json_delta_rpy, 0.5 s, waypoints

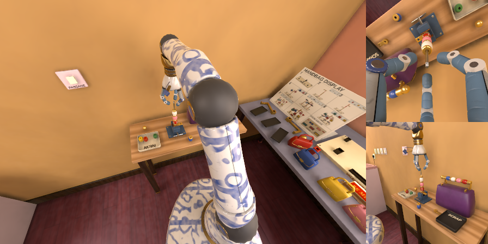R 528 190 244, 1 0 -100, 68 73 1, 37, tips 0 -27 146, 23 13 146, -23 14 146. Camera 18 150 674, 66 -1 -76, -1 -100 0

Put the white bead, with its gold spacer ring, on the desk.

{"arm": {"position": {"x": 1.3, "y": 1.0, "z": -75.1}, "rotation": {"roll": 0.1, "pitch": -0.2, "yaw": 0.0}, "thumb": {"thumb_x": 0.0, "thumb_y": 0.5, "thumb_z": 0.0}, "index": {"index_x": -0.5, "index_y": -0.2, "index_z": -0.1}, "middle": {"middle_x": 0.4, "middle_y": -0.4, "middle_z": 0.0}}}
